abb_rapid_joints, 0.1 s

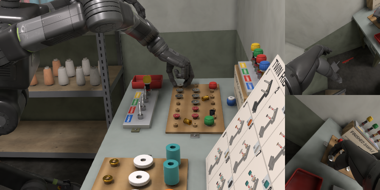R joints 119 19 -122 93 -115 64 -80, 609 -91 24, 3 -1 -100, 96 -27 4, 21, tips 15 28 125, 24 64 126, 6 64 126, -10 40 66, -21 39 59. L joints 96 61 -55 123 73 -98 55, 468 253 196, 0 0 -100, -100 0 0, 96, tips 15 12 123, 21 -106 124, 4 -106 125, -13 -107 122, -28 -104 102. Torso joints 178. Base. Camera 363 -1309 508, 8 92 -39, 99 -12 -7
T_ROB_R: MoveAbsJ [118.8,19.5,-122.4,93.3,-115.4,64.4,-80.5], vmax, fine, tool0;
T_ROB_R: g_MoveTo 21.0;
T_ROB_R: Set_thumb [15.1,28.0,124.7];
T_ROB_R: Set_index [24.0,63.6,125.9];
T_ROB_R: Set_middle [6.2,64.2,125.7];
T_ROB_R: Set_ring [-9.7,40.3,65.9];
T_ROB_R: Set_little [-21.2,38.6,59.1];
T_ROB_L: MoveAbsJ [95.6,60.7,-54.7,122.6,73.1,-98.4,54.7], vmax, fine, tool0;
T_ROB_L: g_MoveTo 96.0;
T_ROB_L: Set_thumb [15.1,12.0,123.1];
T_ROB_L: Set_index [21.1,-105.7,124.2];
T_ROB_L: Set_middle [4.0,-106.2,125.3];
T_ROB_L: Set_ring [-12.5,-106.9,121.5];
T_ROB_L: Set_little [-28.1,-104.4,102.2];
Set_torso [178.2];
Set_base [0.0,0.0,0.0];

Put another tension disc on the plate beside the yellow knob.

T_ROB_R: MoveAbsJ [120.0,20.2,-121.9,94.0,-114.4,64.7,-81.8], vmax, fine, tool0;
T_ROB_R: g_MoveTo 3.7;
T_ROB_R: Set_thumb [16.1,43.0,119.7];
T_ROB_R: Set_index [23.0,57.6,123.9];
T_ROB_R: Set_middle [6.2,57.9,123.2];
T_ROB_R: Set_ring [-9.7,40.3,63.0];
T_ROB_R: Set_little [-20.2,38.6,56.1];
Set_base [-0.1,-0.1,0.0];
